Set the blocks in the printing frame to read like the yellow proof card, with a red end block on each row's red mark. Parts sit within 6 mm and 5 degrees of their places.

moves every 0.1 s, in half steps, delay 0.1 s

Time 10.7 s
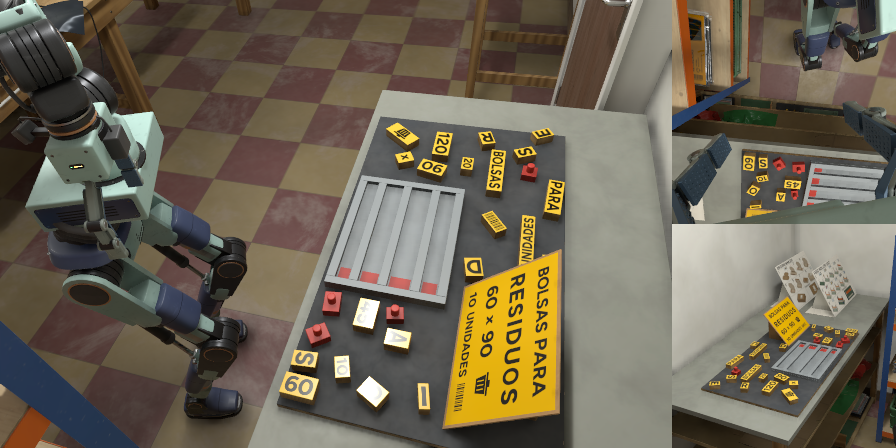C548 R409644386500600499492501600138e361548456

hold
B503502498
B509506492
B518512484
B527518476
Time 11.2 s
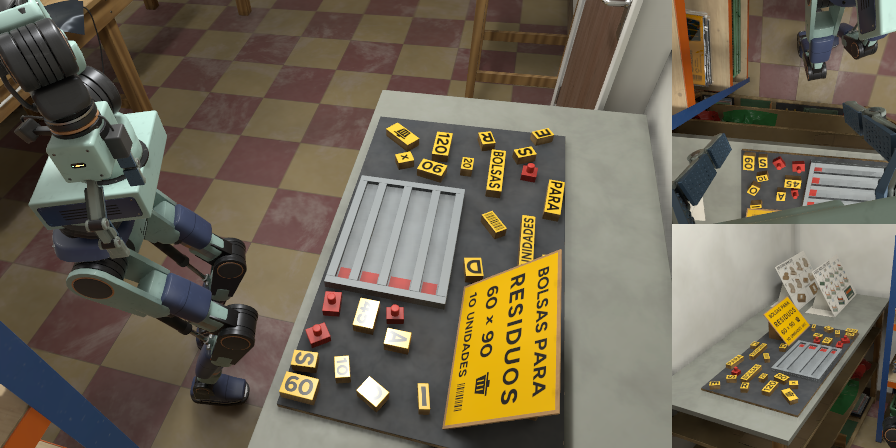C548 R410644387500600500493500600138e362548457

B536523470
B543527464
B548530459
B551532456
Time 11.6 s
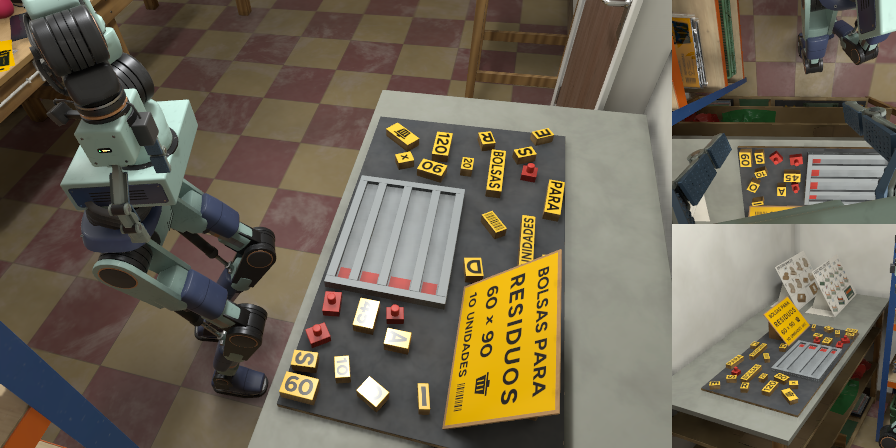C548 R419644394500600500503500600138e376548467

B552532455
B554533455
B551531457
B547529460
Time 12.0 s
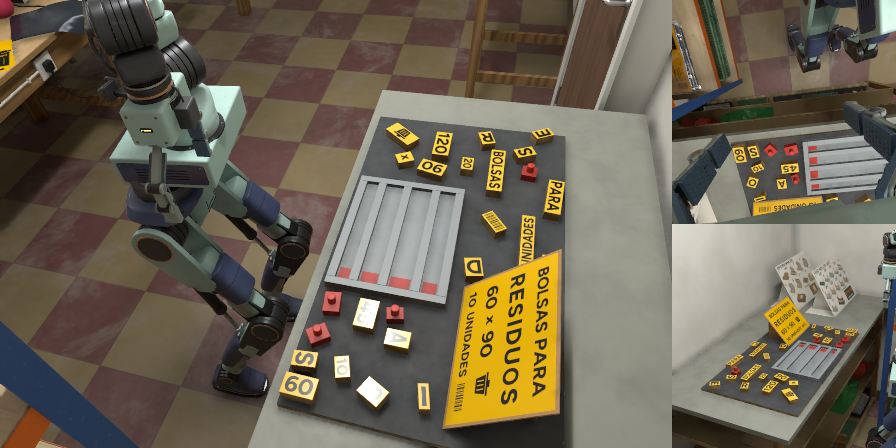C548 R434643404500600499519501598138e406548484

B541525464
B535522469
B528518476
B519513483
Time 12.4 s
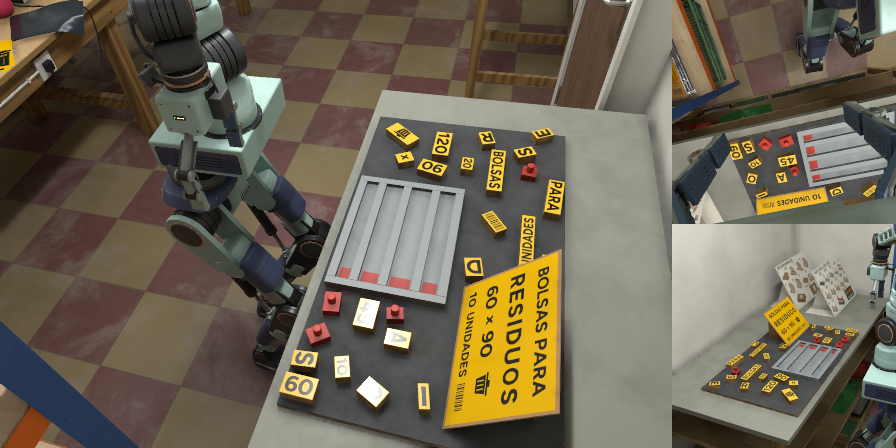C548 R443644408500600499527501596138e420548489

B510507491
hold
hold
hold
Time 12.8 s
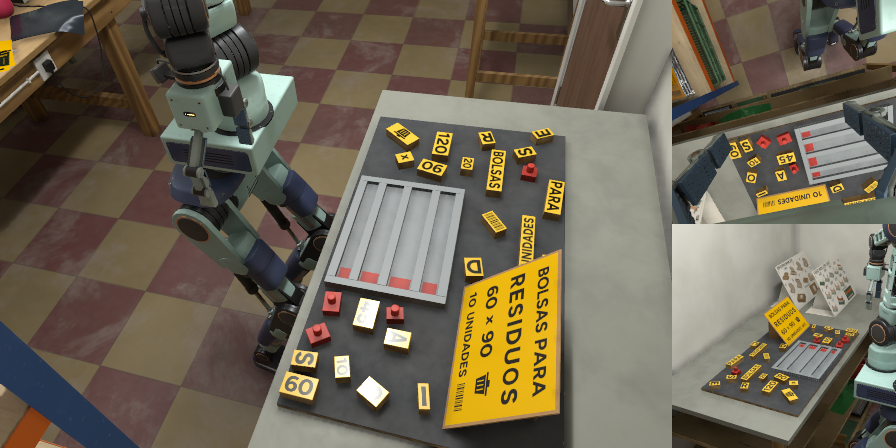C548 R445644409500600499529501596138e427548492

hold
hold
R510504501500496500460
R525508503500492500460
R558514506500482500460
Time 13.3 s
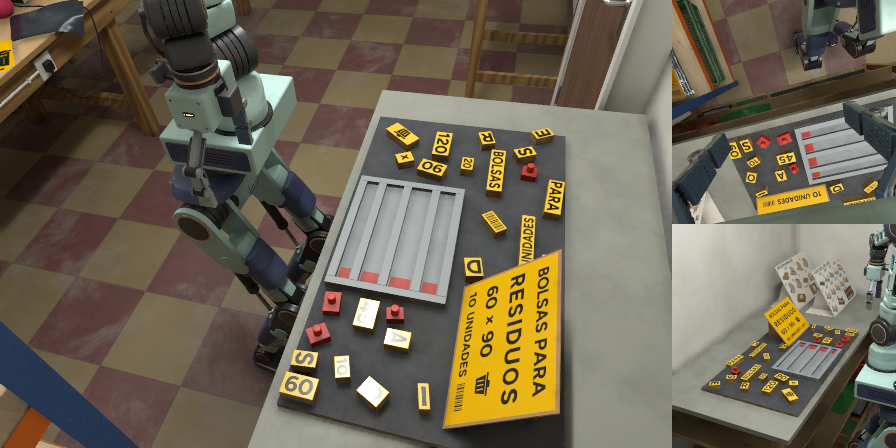C548 R446644409500600499528501596138e426548491

R587520511500472500460
R606528518500466500460
R615534524500464500460
R615540531500464500460
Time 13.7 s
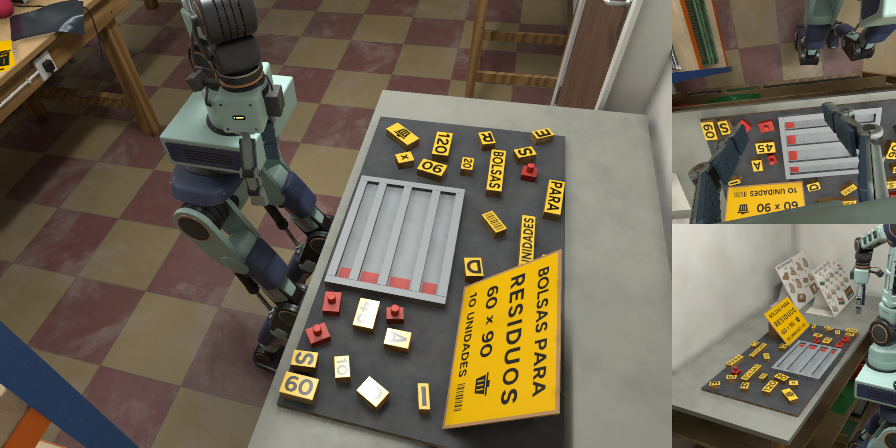C548 R463648411500600499510501599092e431547487

R611542536499464498471
R611546543501462497500
R610550546501462497500
R607552548501464497500
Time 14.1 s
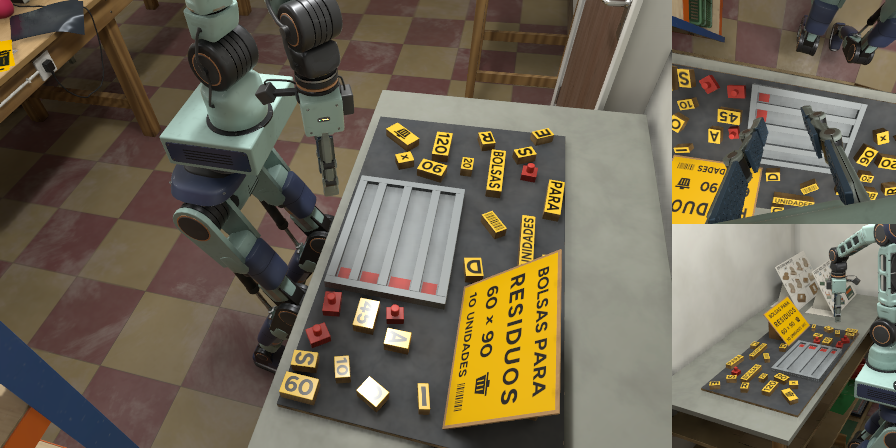C548 R491659420499600500478500598048e445548481

R605552554499464498500
R602552556499464498500
R601554559501462497500
R602556560502462499500
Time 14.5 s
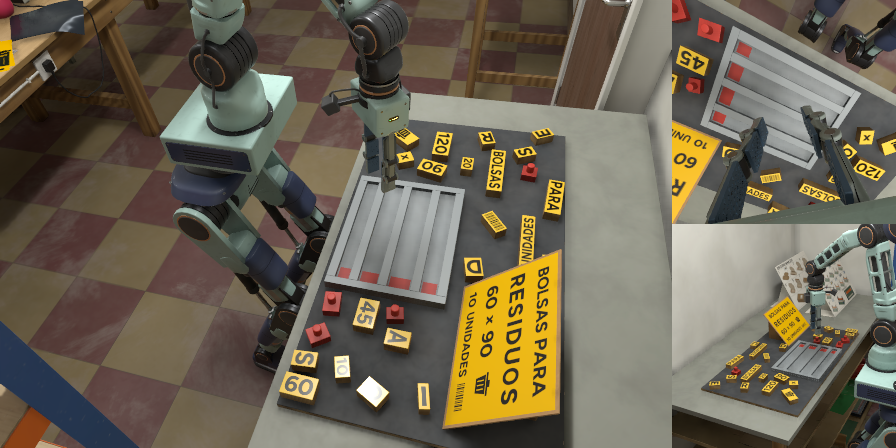C548 R511669430499600499456501590048e456550478

R604554562501462497500
R602552563501464497500
R599550563501464497500
R601548562499462498500
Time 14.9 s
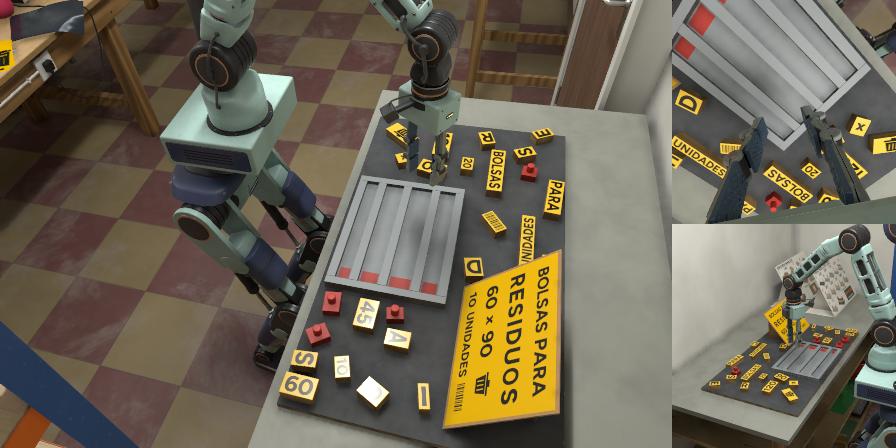C548 R534681443499600500432500573048e473557476

R600544560499462498500
R600538560501464497500
R603534558501464497500
R596528550501466497500
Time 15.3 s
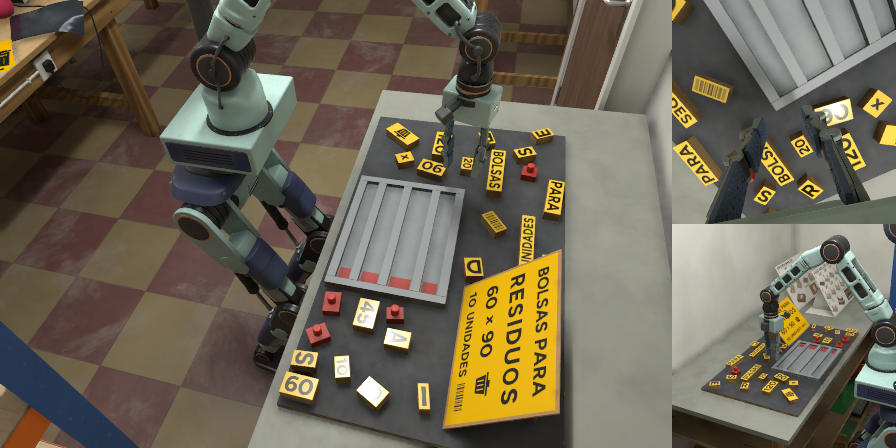C548 R559692458499600499412500548048e493570477

R588524546501468497500
R563516529501478497500
R533508515499490498500
R512502504499496498500
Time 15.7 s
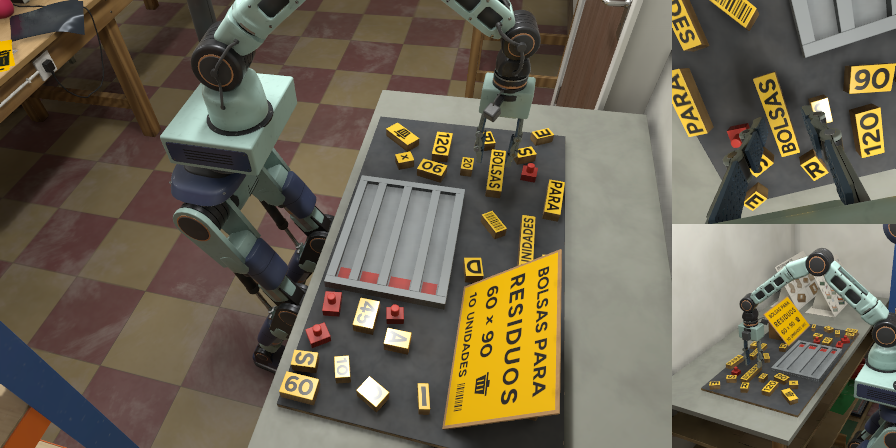C548 R575697466499600500405500530048e503579478

R504502500
hold
hold
hold
